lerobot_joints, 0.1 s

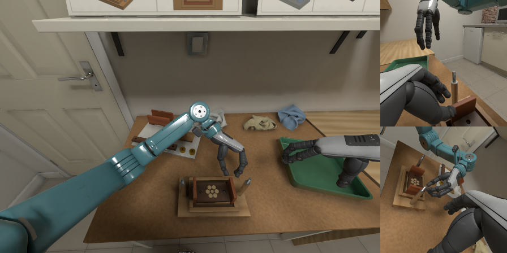R joints 80 82 -54 127 108 -67 -22, 413 -265 192, 0 0 -100, 42 91 0, 96, tips 15 -12 123, 21 106 124, 4 106 125. L joints 63 3 -46 80 89 -89 -13, 417 -81 108, -59 -14 -79, -12 99 -9, 17, tips 15 -31 124, 21 -63 126, 4 -63 125. Torso joints 201. Base. Head 11 43. Camera 196 15 499, 72 13 -68, 18 -98 0
{"right_j1.pos": 79.6, "right_j2.pos": 81.8, "right_j3.pos": -54.3, "right_j4.pos": 126.5, "right_j5.pos": 108.4, "right_j6.pos": -67.4, "right_j7.pos": -22.1, "right_grip.pos": 100, "right_thumb_x.pos": 15.0, "right_thumb_y.pos": -12.0, "right_thumb_z.pos": 123.1, "right_index_x.pos": 21.2, "right_index_y.pos": 105.6, "right_index_z.pos": 124.3, "right_middle_x.pos": 4.1, "right_middle_y.pos": 106.3, "right_middle_z.pos": 125.3, "left_j1.pos": 62.6, "left_j2.pos": 3.5, "left_j3.pos": -45.7, "left_j4.pos": 80.3, "left_j5.pos": 88.7, "left_j6.pos": -88.7, "left_j7.pos": -12.9, "left_grip.pos": 18, "left_thumb_x.pos": 15.3, "left_thumb_y.pos": -30.5, "left_thumb_z.pos": 124.4, "left_index_x.pos": 20.8, "left_index_y.pos": -62.8, "left_index_z.pos": 125.7, "left_middle_x.pos": 4.1, "left_middle_y.pos": -62.8, "left_middle_z.pos": 125.2, "t1.pos": 200.9, "forward.pos": 0.0, "left.pos": 0.0, "turn_left.pos": 0.0, "pan.pos": 10.5, "tilt.pos": 43.1}

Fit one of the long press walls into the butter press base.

{"right_j1.pos": 79.6, "right_j2.pos": 81.8, "right_j3.pos": -54.3, "right_j4.pos": 126.5, "right_j5.pos": 108.4, "right_j6.pos": -67.4, "right_j7.pos": -22.1, "right_grip.pos": 100, "right_thumb_x.pos": 15.0, "right_thumb_y.pos": -12.0, "right_thumb_z.pos": 123.1, "right_index_x.pos": 21.2, "right_index_y.pos": 105.6, "right_index_z.pos": 124.3, "right_middle_x.pos": 4.0, "right_middle_y.pos": 106.3, "right_middle_z.pos": 125.3, "left_j1.pos": 62.8, "left_j2.pos": 3.4, "left_j3.pos": -45.6, "left_j4.pos": 80.1, "left_j5.pos": 88.8, "left_j6.pos": -88.8, "left_j7.pos": -12.9, "left_grip.pos": 21, "left_thumb_x.pos": 15.3, "left_thumb_y.pos": -28.5, "left_thumb_z.pos": 124.3, "left_index_x.pos": 20.8, "left_index_y.pos": -65.8, "left_index_z.pos": 125.7, "left_middle_x.pos": 4.1, "left_middle_y.pos": -65.8, "left_middle_z.pos": 125.2, "t1.pos": 200.9, "forward.pos": 0.0, "left.pos": 0.0, "turn_left.pos": 0.0, "pan.pos": 10.5, "tilt.pos": 43.1}
